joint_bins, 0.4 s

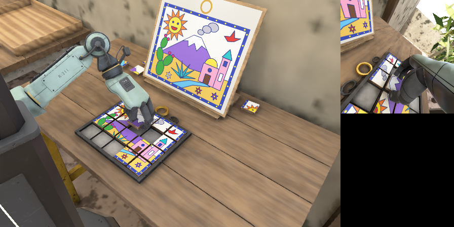R joints 92 2 111 -37 -102 66, -53 -422 50, 0 0 -100, -98 -17 0, 47, tips 20 22 148, 30 88 150, 8 88 150, -13 52 67. Torso joints 708. Base. Camera -623 -89 674, 57 -47 -68, -64 -77 0

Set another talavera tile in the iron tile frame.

130 127 126 129 130 129 72 128 128 128 128 128 128 128 128 128 128 128 128 128 128 128 128
